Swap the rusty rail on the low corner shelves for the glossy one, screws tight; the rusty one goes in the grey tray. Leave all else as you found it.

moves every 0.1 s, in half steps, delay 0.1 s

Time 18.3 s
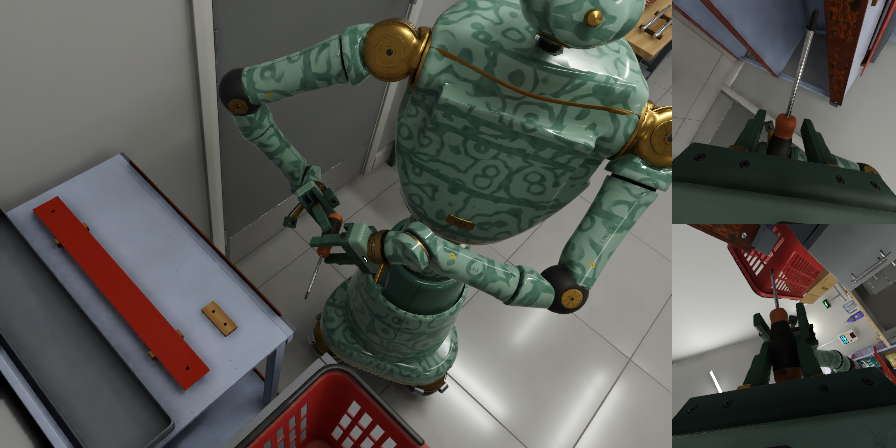C554 R532728406526467409560579488033e480684459 L526733397425561525440421513050e638704370

hold
hold
L502500499500500500460
L500500500500500500460
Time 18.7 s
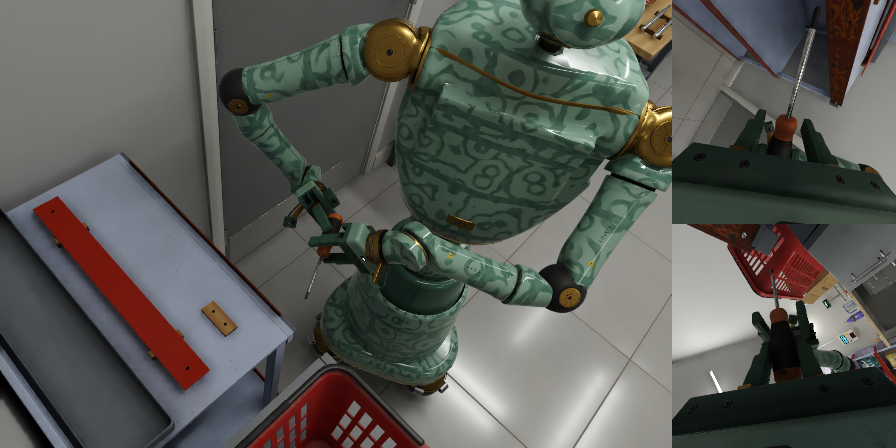C554 R532728406526467409560579488033e480684459 L525733398425561525440421513050e637705371

L500500500500500500464
hold
L502500499
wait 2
R501498502500500500519
hold
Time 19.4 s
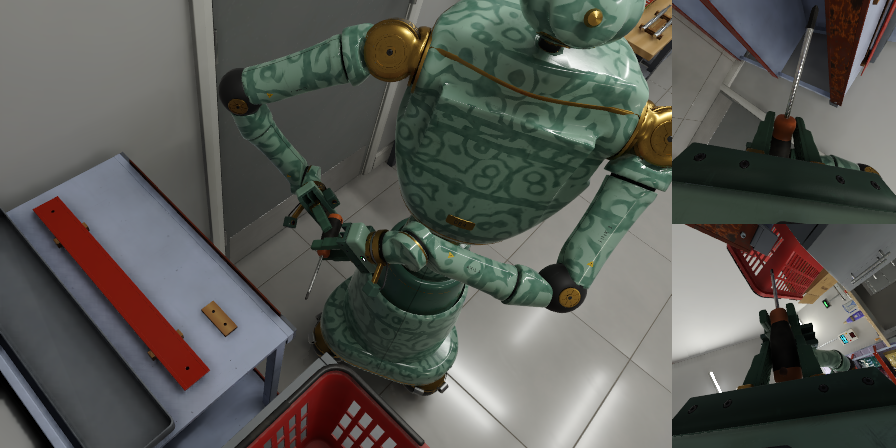C554 R532728406526467409561579489037e480684458 L525733398425561525440421513027e637705371

hold
hold
R500500500500502500500
hold
R499500498506510498500
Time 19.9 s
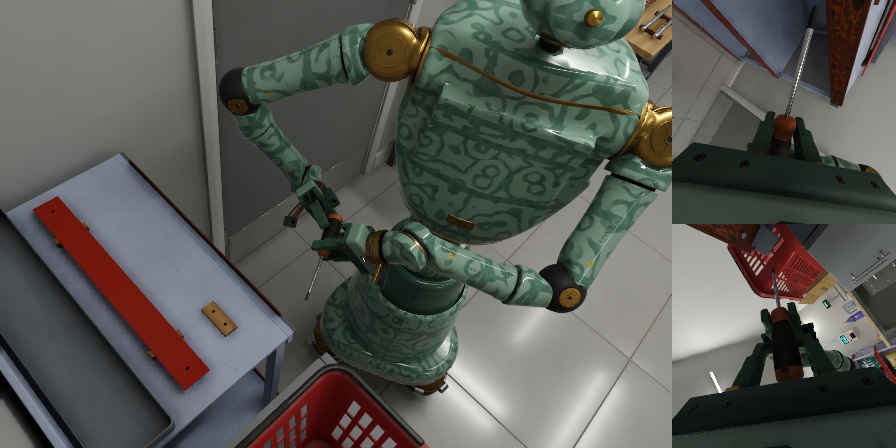C554 R532728406525467409561579489052e480684459 L525733398425561525440421513027e638705371

R498502494516522497500
R495504491526532496500
R495504491532538495500
R493504492533542492500
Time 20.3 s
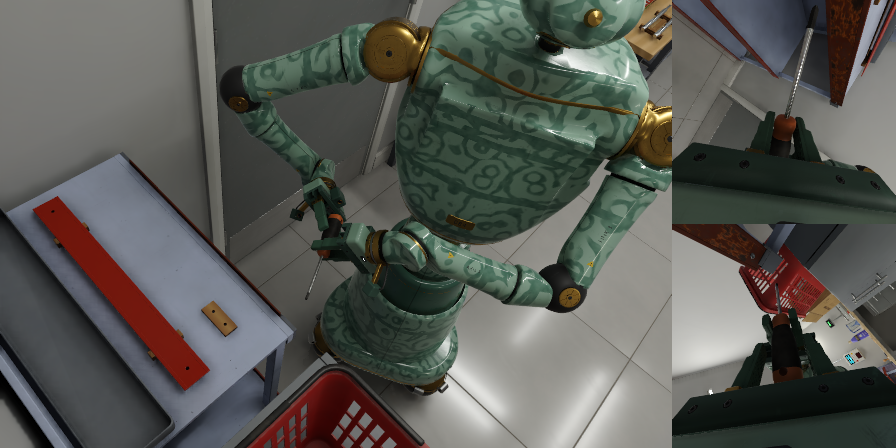C554 R531728405509479403560579489052e480684460 L525733398425561525440421513027e637705371

R493504492535546492500e511516507
R496504493533542492500e513520502
R499504496527534494500
R498502499518522497500
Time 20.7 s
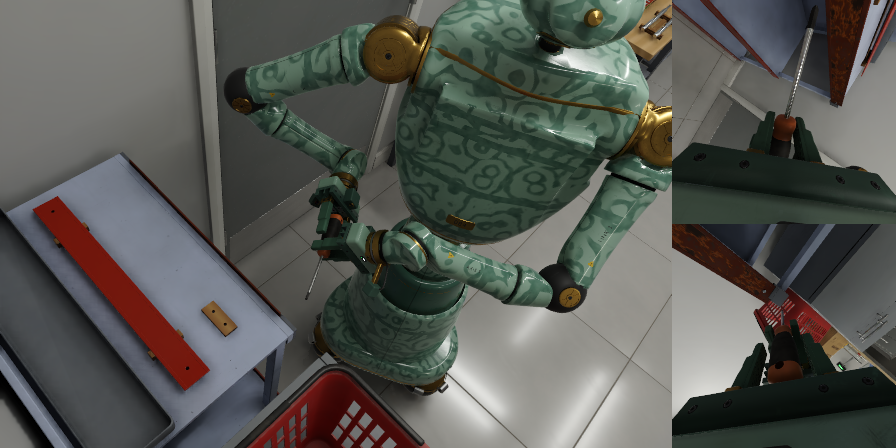C554 R530729403478503402561579489052e482687462 L525733397425561525440421513027e637705371

hold
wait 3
R502500499
hold
hold
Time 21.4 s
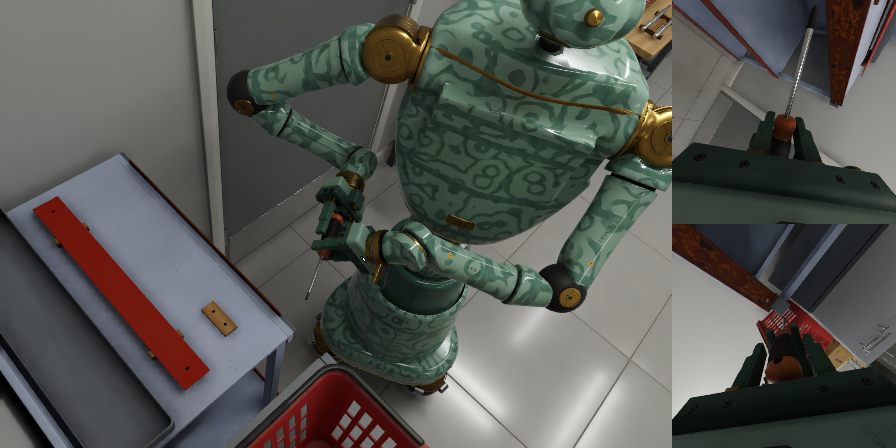C554 R530730403472509405561579489052e483689463 L525733398425561525440421513027e637705371

R500500500498500501460
R500500500498500501460
R501498502500500500467
R501498502
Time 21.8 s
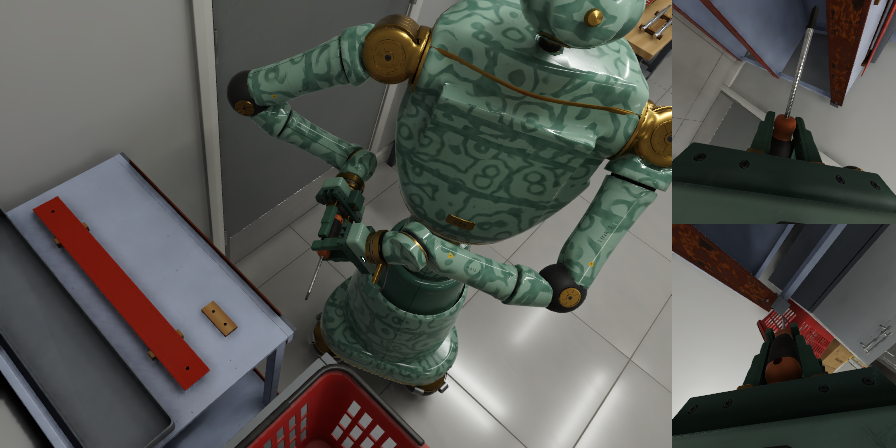C554 R530730402472508404561579489033e484689463 L525733397425561525440421513027e638705371

hold
hold
L500500500500498500524
hold
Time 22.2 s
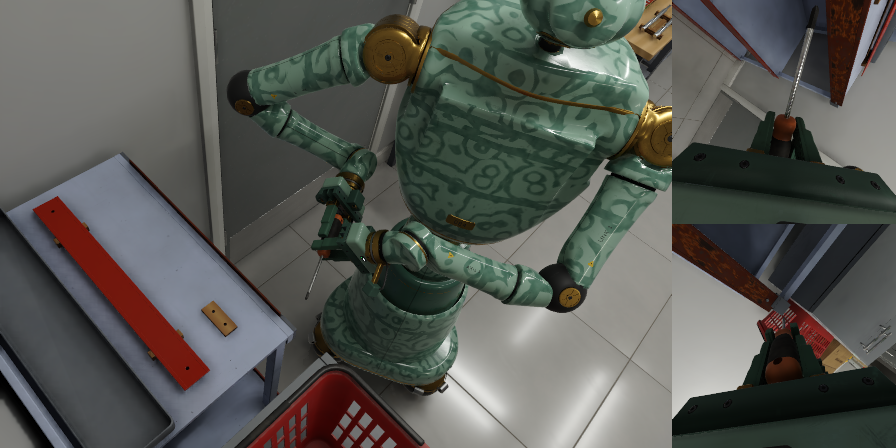C554 R530730403472508404561579489033e484689463 L525733398425561525440421513031e637705371

L500498500500500500500
hold
L502500499
hold
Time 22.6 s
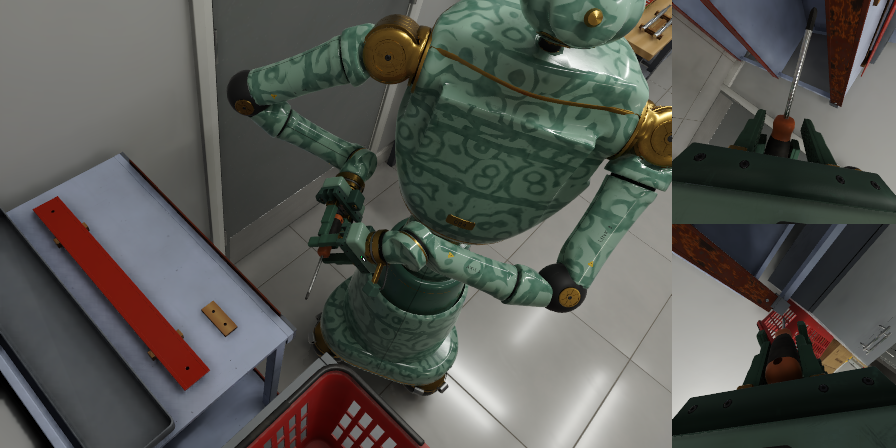C554 R530730403472508405561579489033e484689463 L525733397425561525440421512051e637705371

L512492497
L527478492
R502500499 L547460482
R504502499499502498500 L569448473
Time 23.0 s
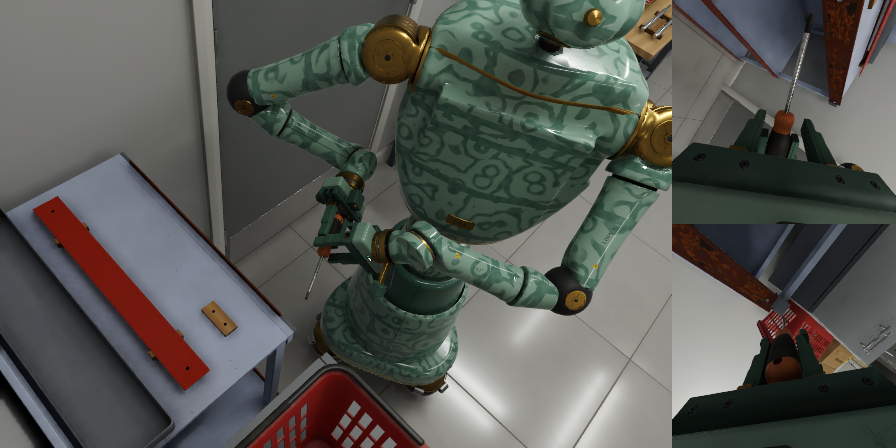C554 R530730403472508404561579489033e484689463 L529730396425561525440421512051e640705370

R506506500496510493500 L585440462
R508512500492522486500 L592442450500502500500
R507514496484532473500 L595444441502504499500
R503512491474538460500 L600444437
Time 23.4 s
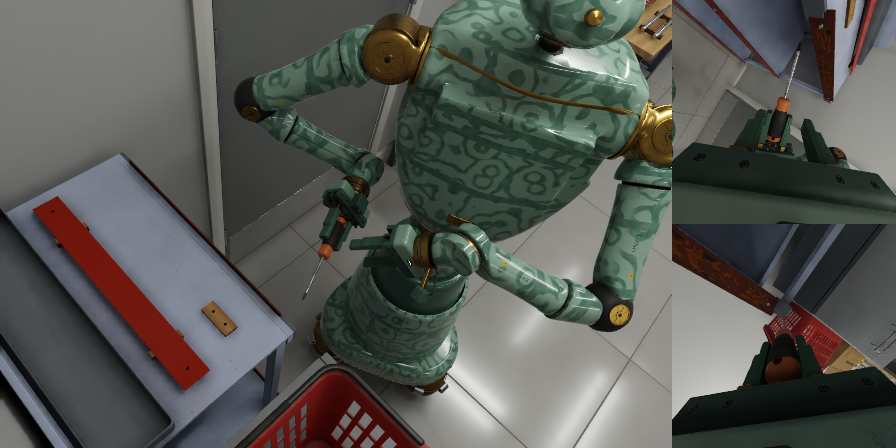C554 R531732402462507408565573479033e487693464 L546718388425561525440421512051e655701361

R499508488462538451500e560556518 L600446435502504499500
R495504485457534448500e556548515 L596448436
R498502478454530445500e553542511 L582454446
R503502474452526443500e557540508 L560466462502502499500
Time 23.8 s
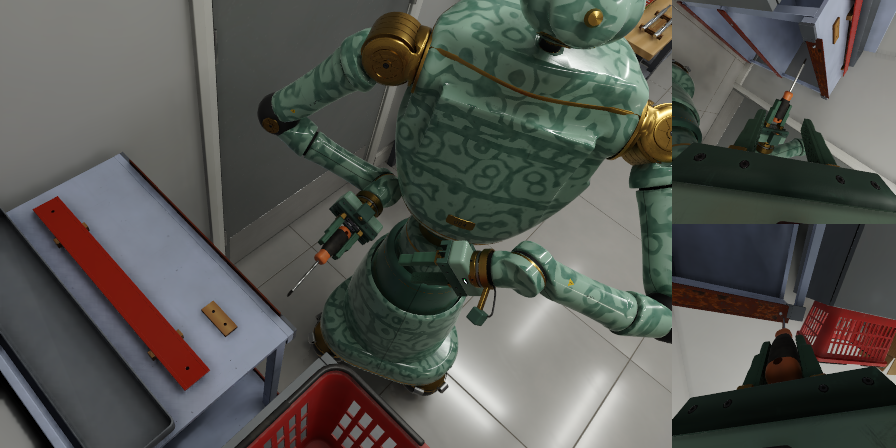C554 R530733399441501419575537445033e499705467 L567707374425561527440421512051e676690352

R505502476457520452500 L535480477
R506502484469514467500 L514492490
R503502491484506482500
hold
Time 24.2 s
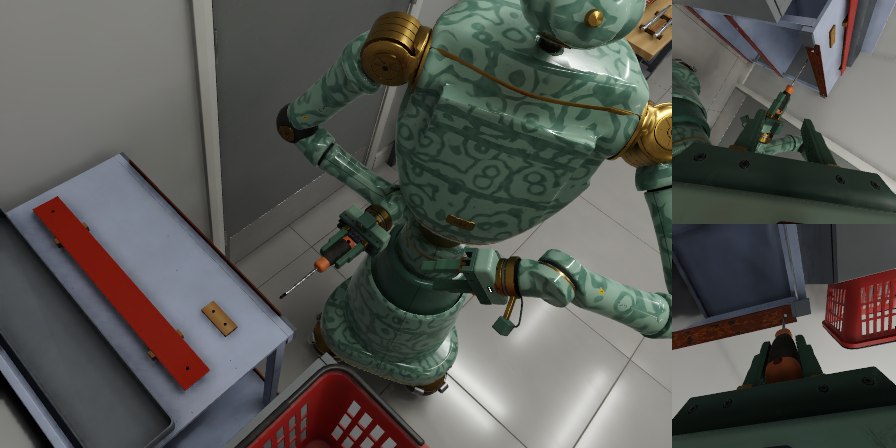C554 R531734395430500428572498430033e509712469 L573704370426561528440421512051e685684351

R500498500499500498500
hold
hold
hold
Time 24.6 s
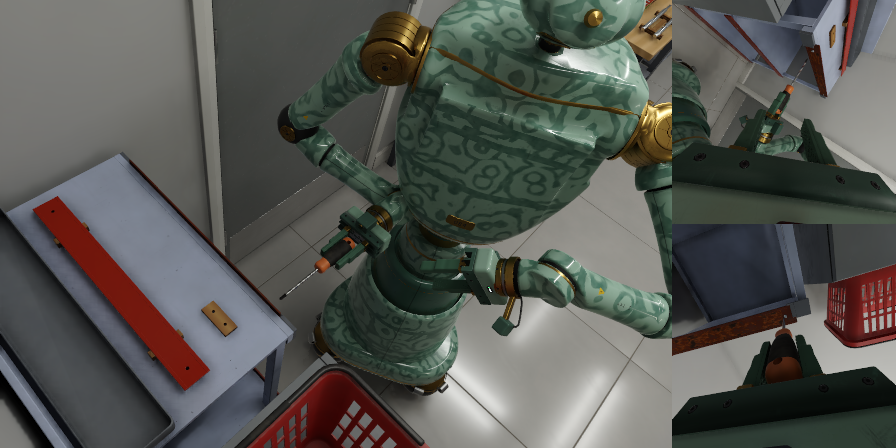C554 R531734394430501428572495430033e510712469 L573704370426561528440421512051e685684351

R497500490
R493498483
R490496482
R490496486
R491496490
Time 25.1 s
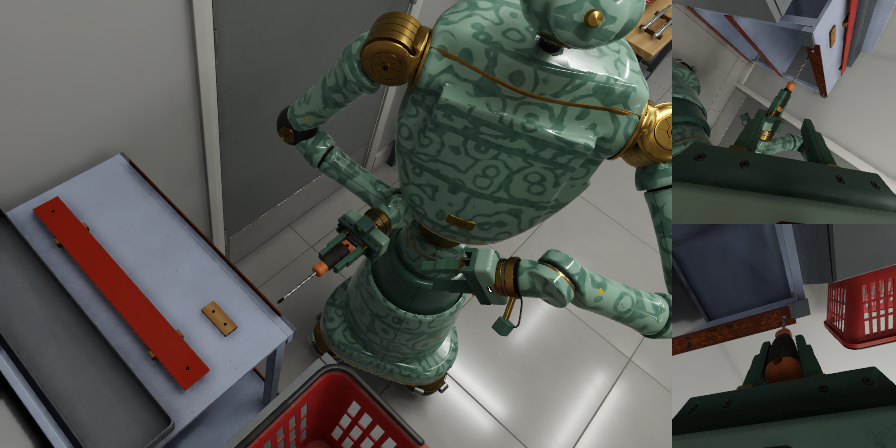C554 R530734392430501428572496430033e510712467 L573704370426561528440421512051e685684351

R491496492
R492496494
R492496494
R494496495
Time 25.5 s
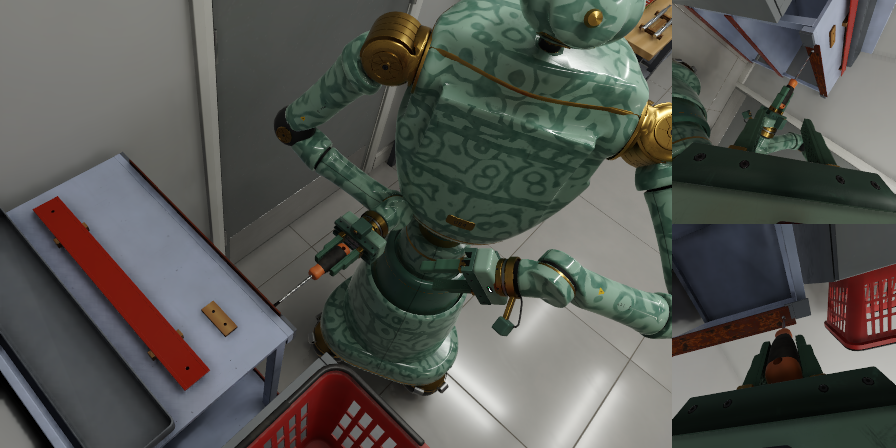C554 R528733390430501428572496430033e508712466 L573704370426561528440421512051e685684351

R494498495
R494498495498500501500
R494498493
hold
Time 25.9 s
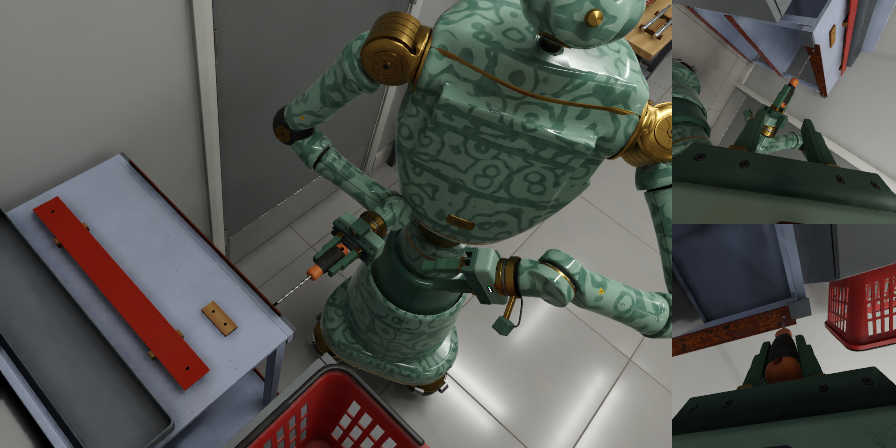C554 R528733389430501428572495431033e507711466 L573703370426561528440421512051e685684351

R494498493
hold
hold
R492502494516498520500e489496483
R489504493536498544500e482494476
